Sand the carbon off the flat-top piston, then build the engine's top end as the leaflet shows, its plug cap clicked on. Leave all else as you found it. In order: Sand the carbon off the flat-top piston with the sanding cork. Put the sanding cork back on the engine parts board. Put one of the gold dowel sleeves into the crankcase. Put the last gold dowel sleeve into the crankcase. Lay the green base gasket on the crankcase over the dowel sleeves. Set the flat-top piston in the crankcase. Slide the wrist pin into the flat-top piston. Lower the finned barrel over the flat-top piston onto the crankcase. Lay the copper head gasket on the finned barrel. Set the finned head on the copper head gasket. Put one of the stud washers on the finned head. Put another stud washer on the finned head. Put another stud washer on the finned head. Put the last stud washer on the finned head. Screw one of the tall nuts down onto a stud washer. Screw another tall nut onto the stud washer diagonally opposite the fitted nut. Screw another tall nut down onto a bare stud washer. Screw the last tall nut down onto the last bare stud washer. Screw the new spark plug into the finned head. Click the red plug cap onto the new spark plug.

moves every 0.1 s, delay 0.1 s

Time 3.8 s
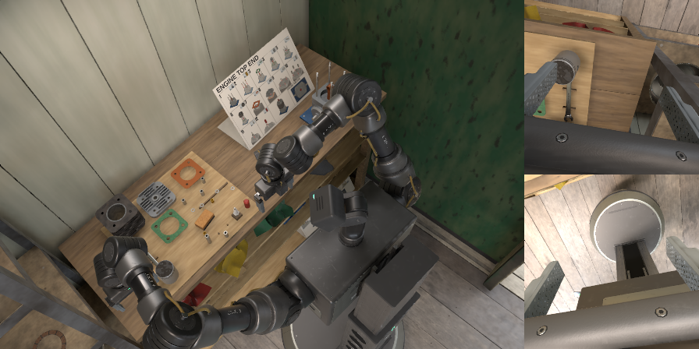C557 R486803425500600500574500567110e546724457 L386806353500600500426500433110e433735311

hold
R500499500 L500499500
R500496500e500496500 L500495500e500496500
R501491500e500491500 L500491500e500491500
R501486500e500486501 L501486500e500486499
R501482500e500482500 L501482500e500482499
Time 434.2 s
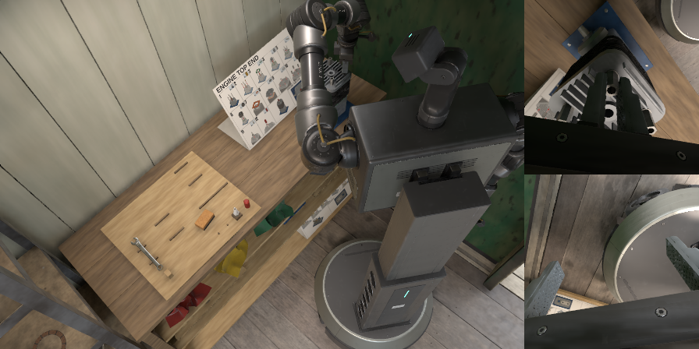C557 R663949452500600500488500401110e684820467 L553805558500600500465500406012e518707513

L500500499500515500500
hold
L500500499500500500497
L500500499500500500497
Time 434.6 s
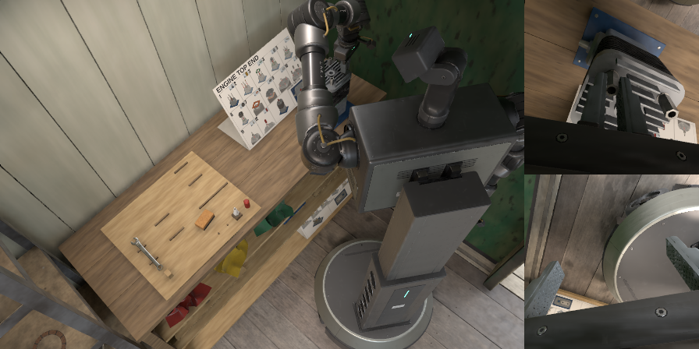C557 R663948452500600500488500401110e684820467 L553805558500600500444500417012e518706512

L500500499500500500497
L500500500500499500510
L500500500500499500509
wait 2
L500500500500487500500
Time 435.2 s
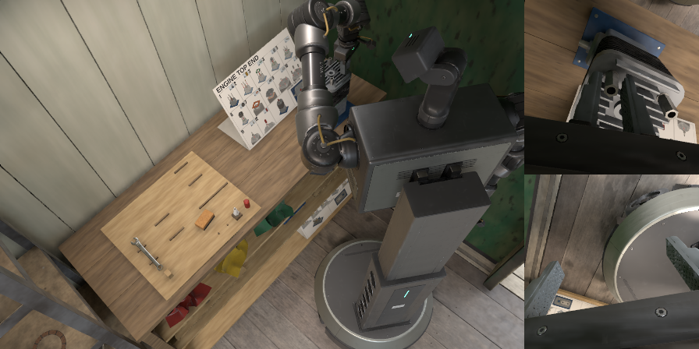C557 R663948452500600500488500401110e684820467 L553805557500600500444500417021e518706512

L500500500500464500500
L499500500500446500500
L499500500500439500500
L499500500500438500500
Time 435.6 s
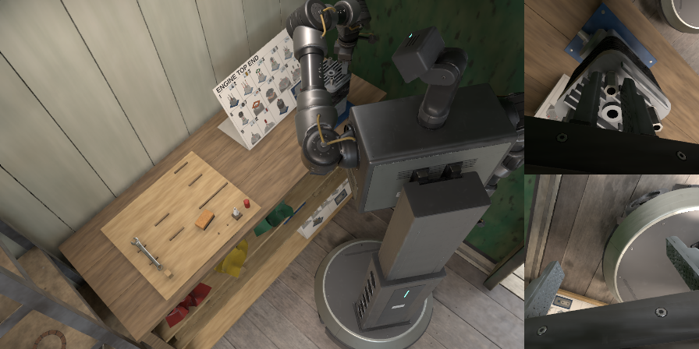C557 R663948452500600500488500401110e684820467 L553805557500600500494500400021e516711513

L500500499500438500500
L500500500500439500500
L500500500500438500500e497509502
L500500500500438500500e499504501
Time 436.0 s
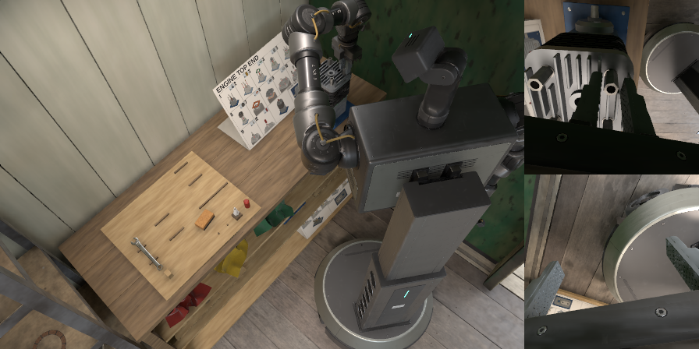C557 R663948452500600500488500401110e684820467 L553805558500600500573500432021e513716515

L500499500500438500500e500500500
L500499500500438500500e500500500
L500500500500439500500e500501500
L500500500500439500500e501499500
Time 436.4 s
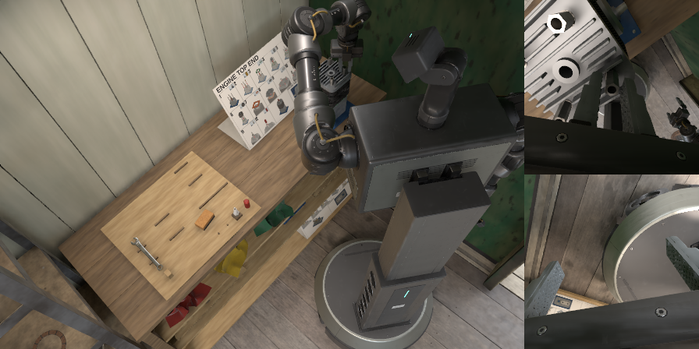C557 R663949452500600500488500401110e684820467 L553805558500600500600500502021e513716515

L500500499500439500500e501499500
L500499500500439500500e500500500
L500500500500438500500e500501500
L500500500500438500500e501499500
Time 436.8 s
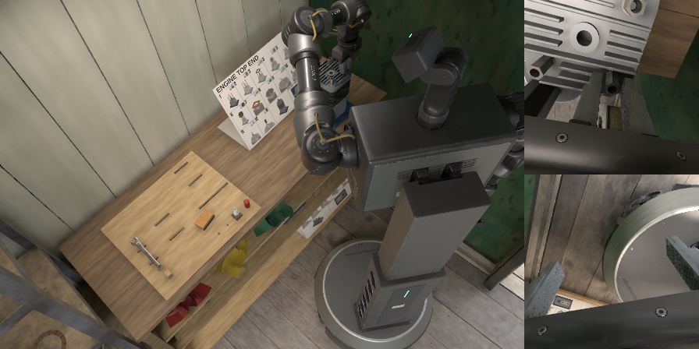C557 R663948452500600500488500401110e684820467 L553805558500600500563500577021e513716515

L500500499500439500500e500501500
L500500499500438500500e500500500
L500500499499438500500e500498499
L500499500500439499500e500499500
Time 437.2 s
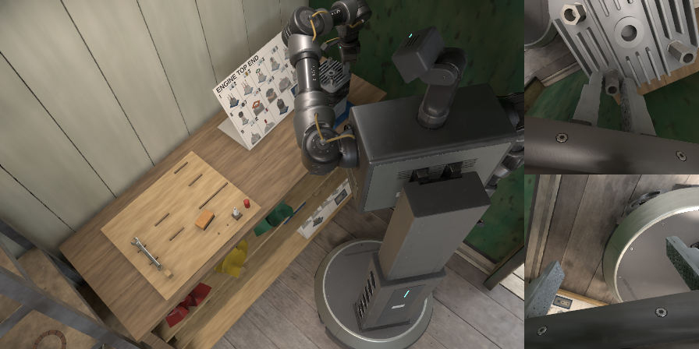C557 R663948452500600500488500401110e683820467 L553805557500600500471499596021e513716515

L500500500500438500500e500501500
L499500500500438500500e500500500
L500500500500439500500e501503501
L500500500500452500500
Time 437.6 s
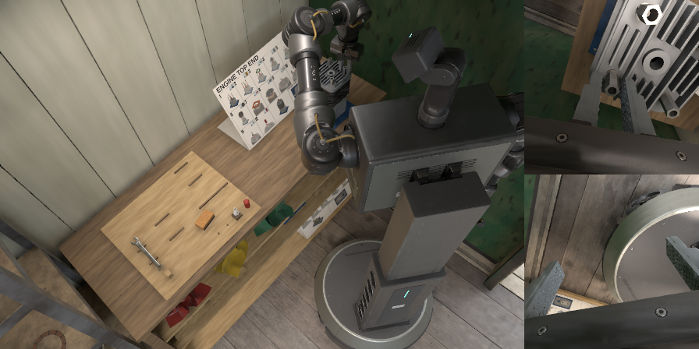C557 R663948452500600500488500401110e683820467 L553805557500600500408499538021e513716515

L500500500500475500500
hold
hold
hold
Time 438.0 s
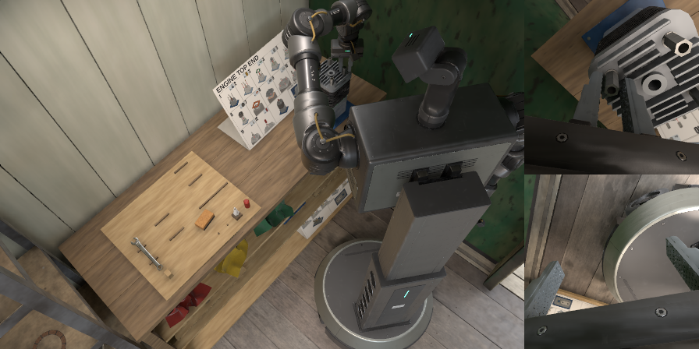C557 R663948452500600500488500401110e683820467 L553805558499600500400499507021e513718515

L500500500500500499479
hold
L499500500500500500500
hold
hold
